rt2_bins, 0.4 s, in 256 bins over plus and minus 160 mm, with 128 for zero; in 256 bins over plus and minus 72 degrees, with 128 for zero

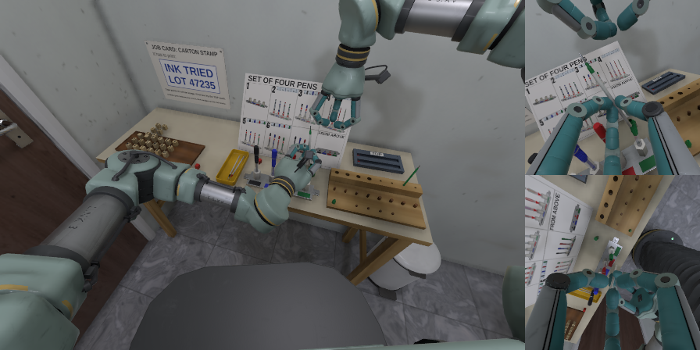R 547 -204 282, 0 0 -100, -91 41 0, 14, tips 0 -15 133, 13 7 132, -13 8 133. L 536 -154 197, 83 -55 -8, -53 -83 16, 2, tips 0 12 147, 6 -4 146, -7 -4 146. Base. Camera 106 -5 595, 66 -3 -75, -5 -100 0

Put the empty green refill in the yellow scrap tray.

0 121 43 113 128 128 99 230 128 128 128 128 128 128 128 128 128 174 201 139 96 189 154 255 128 128 128 125 126 127 132 126 126 128 128 128
